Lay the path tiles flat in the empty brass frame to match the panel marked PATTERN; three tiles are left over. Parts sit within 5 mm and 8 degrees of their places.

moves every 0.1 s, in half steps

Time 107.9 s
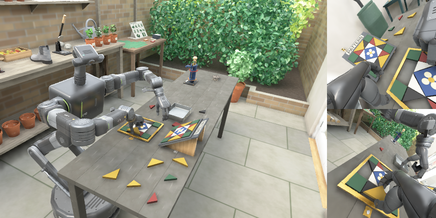C528 R470689534504599510542490590036t514520624i524571626m506572625r490543556l478542550e426630438 L509679561500600500443500582059t515490624i524416625m507416626r490459566l479461560e469641653

hold
R496504499501502498500
R494510498504504498500
R494514498
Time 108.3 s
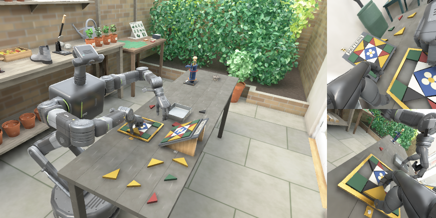C528 R469690534505599511543488589036t514520624i524571626m506572625r490543556l478542550e426631437 L509678561500600500443500582059t515490624i524416625m507416626r490459566l479461560e469641653

R496510499t502514497
R497508498
R498504499
R498502499
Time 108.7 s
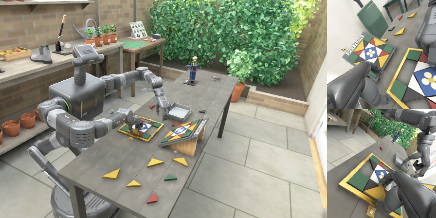C528 R469692534505599511543488589036t515520624i524572626m506572625r490543556l478542550e425632437 L509678561500600500443500582059t515490624i524416625m507416626r490459566l479461560e469641653

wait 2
R498500499t500507499i500496499m500497499
R497502498t500499500i500499500m500499500
R497504498i500501500m500501500
R497502498t500498500i500502500m500502500 L498498496
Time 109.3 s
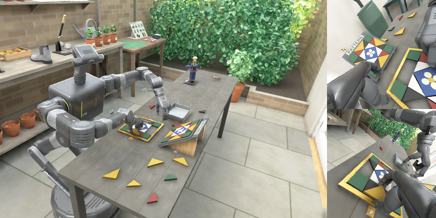C528 R469692534505599511543488589038t515520624i524573626m506574625r490543556l478542550e426633437 L509678561500600500443500582059t515490624i524416625m507416626r490459566l479461560e469641653

R497496498t500497500i500502500m500502500 L490498483
R496488495t500496500i499502500m500502500 L480500462500498500500
R493474483496502502500t500493501i499506500m500504500r500499504l500499503e491474496 L462504425
R487464459491504503500t500497501i500505500r500499503 L445508394500498500500
